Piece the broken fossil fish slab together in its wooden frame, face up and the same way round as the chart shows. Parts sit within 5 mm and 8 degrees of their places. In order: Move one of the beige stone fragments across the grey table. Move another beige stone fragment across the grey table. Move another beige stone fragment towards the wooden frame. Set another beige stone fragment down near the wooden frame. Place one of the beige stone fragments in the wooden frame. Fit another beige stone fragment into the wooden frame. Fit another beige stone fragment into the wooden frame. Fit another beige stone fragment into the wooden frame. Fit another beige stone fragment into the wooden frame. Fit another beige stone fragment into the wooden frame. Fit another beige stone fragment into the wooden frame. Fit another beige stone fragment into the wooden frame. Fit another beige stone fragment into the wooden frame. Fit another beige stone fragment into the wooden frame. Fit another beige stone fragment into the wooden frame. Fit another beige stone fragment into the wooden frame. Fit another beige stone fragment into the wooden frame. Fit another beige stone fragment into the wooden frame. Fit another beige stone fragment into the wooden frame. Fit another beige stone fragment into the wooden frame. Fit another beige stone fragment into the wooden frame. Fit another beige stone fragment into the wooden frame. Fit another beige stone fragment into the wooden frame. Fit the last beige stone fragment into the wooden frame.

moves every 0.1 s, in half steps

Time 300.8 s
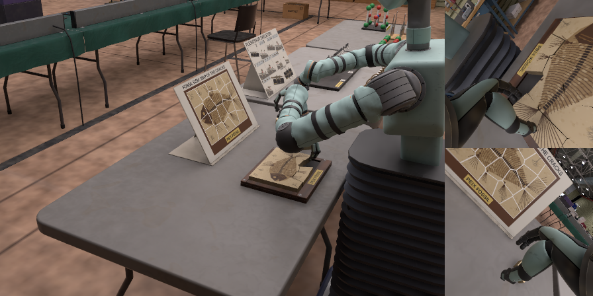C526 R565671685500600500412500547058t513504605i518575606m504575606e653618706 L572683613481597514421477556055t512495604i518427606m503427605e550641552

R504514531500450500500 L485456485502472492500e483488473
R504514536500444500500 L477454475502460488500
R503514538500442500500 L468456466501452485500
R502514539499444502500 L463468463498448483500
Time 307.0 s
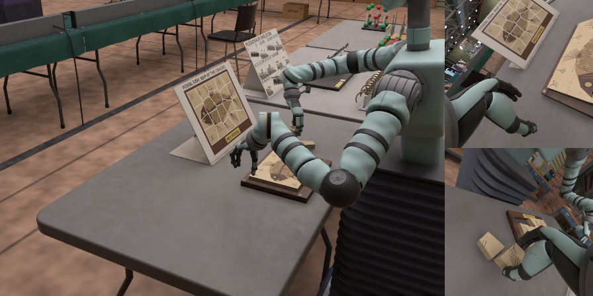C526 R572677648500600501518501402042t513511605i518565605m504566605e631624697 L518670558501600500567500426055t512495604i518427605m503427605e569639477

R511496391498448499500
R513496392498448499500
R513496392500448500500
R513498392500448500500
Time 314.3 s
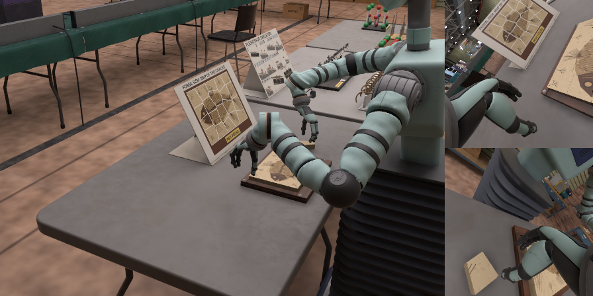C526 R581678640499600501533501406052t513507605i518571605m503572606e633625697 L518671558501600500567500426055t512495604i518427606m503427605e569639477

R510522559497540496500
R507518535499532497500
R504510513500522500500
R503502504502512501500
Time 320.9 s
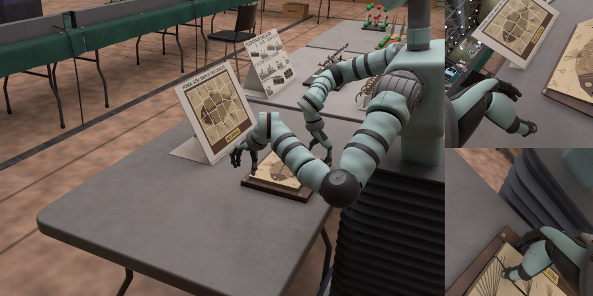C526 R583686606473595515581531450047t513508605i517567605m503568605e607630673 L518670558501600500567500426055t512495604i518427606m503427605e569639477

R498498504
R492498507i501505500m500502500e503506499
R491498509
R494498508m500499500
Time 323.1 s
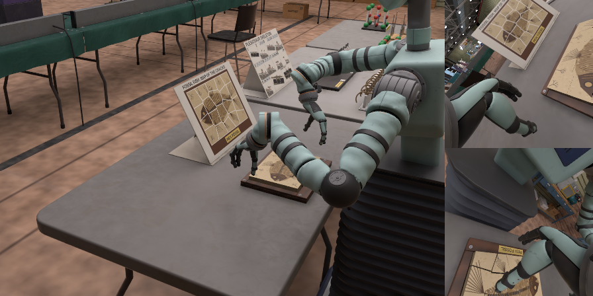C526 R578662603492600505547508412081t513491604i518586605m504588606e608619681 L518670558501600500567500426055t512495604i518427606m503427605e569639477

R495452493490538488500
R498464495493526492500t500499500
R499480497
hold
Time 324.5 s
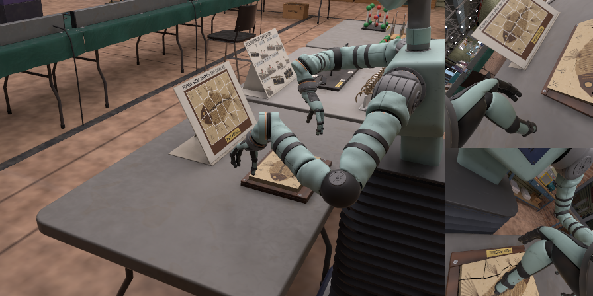C526 R577653601500600500523500403081t513489603i517586605m504589605e609616683 L518670558501600500567500426055t512495604i518427606m503427605e569639477

hold
hold
hold
hold
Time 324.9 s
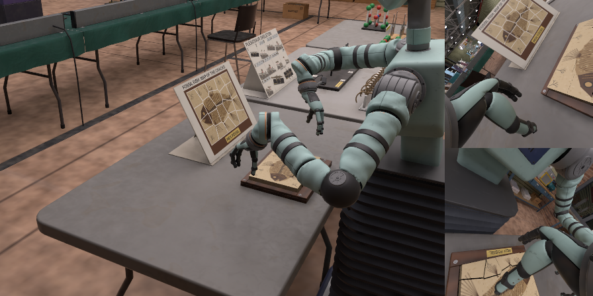C526 R577653601500600500523500403081t513489603i517586605m504589605e609616683 L518670558501600500567500426055t512495604i518427606m503427605e569639477

done
